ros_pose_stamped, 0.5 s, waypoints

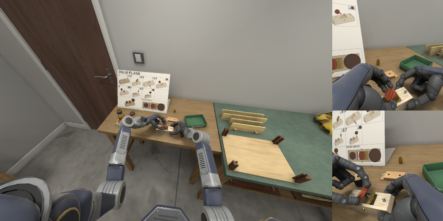R 565 21 22, 7 72 -69, 100 -8 1, 32, tips 16 25 124, 24 72 125, 6 73 125, -10 43 56, -22 41 51. L 569 77 58, -4 -71 -71, -96 22 -17, 23, tips 15 -29 124, 23 -67 125, 6 -66 125, -10 -40 62, -21 -40 56. Base. Head 6 43. Camera 115 10 625, 73 8 -68, 11 -99 0
right_pose: {position: {x: 0.5655, y: 0.0211, z: 0.0217}, orientation: {x: -0.674, y: -0.624, z: -0.295, w: 0.265}}
right_gripper: {position: 0.0319}
right_thumb: {thumb_x: 0.0160, thumb_y: 0.0255, thumb_z: 0.1238}
right_index: {index_x: 0.0238, index_y: 0.0721, index_z: 0.1255}
right_middle: {middle_x: 0.0064, middle_y: 0.0726, middle_z: 0.1248}
right_ring: {ring_x: -0.0104, ring_y: 0.0428, ring_z: 0.0561}
right_little: {little_x: -0.0218, little_y: 0.0414, little_z: 0.0513}
left_pose: {position: {x: 0.5693, y: 0.0767, z: 0.0580}, orientation: {x: 0.551, y: -0.741, z: 0.296, w: 0.244}}
left_gripper: {position: 0.0228}
left_thumb: {thumb_x: 0.0151, thumb_y: -0.0286, thumb_z: 0.1241}
left_index: {index_x: 0.0235, index_y: -0.0667, index_z: 0.1250}
left_middle: {middle_x: 0.0059, middle_y: -0.0661, middle_z: 0.1251}
left_ring: {ring_x: -0.0099, ring_y: -0.0402, ring_z: 0.0617}
left_little: {little_x: -0.0213, little_y: -0.0402, little_z: 0.0557}
base: {forward: 0.0000, left: 0.0000, turn_left: 0.000}
head: {pan: 0.106, tilt: 0.751}

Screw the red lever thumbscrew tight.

right_pose: {position: {x: 0.5649, y: 0.0207, z: 0.0194}, orientation: {x: -0.674, y: -0.624, z: -0.293, w: 0.266}}
right_gripper: {position: 0.0168}
right_thumb: {thumb_x: 0.0181, thumb_y: 0.0576, thumb_z: 0.1117}
right_index: {index_x: 0.0211, index_y: 0.0541, index_z: 0.1205}
right_middle: {middle_x: 0.0057, middle_y: 0.0586, middle_z: 0.1207}
right_ring: {ring_x: -0.0107, ring_y: 0.0431, ring_z: 0.0559}
right_little: {little_x: -0.0212, little_y: 0.0410, little_z: 0.0519}
left_pose: {position: {x: 0.5699, y: 0.0760, z: 0.0585}, orientation: {x: 0.780, y: -0.492, z: 0.193, w: 0.334}}
left_gripper: {position: 0.0184}
left_thumb: {thumb_x: 0.0151, thumb_y: -0.0317, thumb_z: 0.1240}
left_index: {index_x: 0.0236, index_y: -0.0651, index_z: 0.1251}
left_middle: {middle_x: 0.0059, middle_y: -0.0642, middle_z: 0.1251}
left_ring: {ring_x: -0.0099, ring_y: -0.0402, ring_z: 0.0657}
left_little: {little_x: -0.0213, little_y: -0.0392, little_z: 0.0597}
base: {forward: 0.0000, left: 0.0002, turn_left: 0.000}
head: {pan: 0.104, tilt: 0.751}
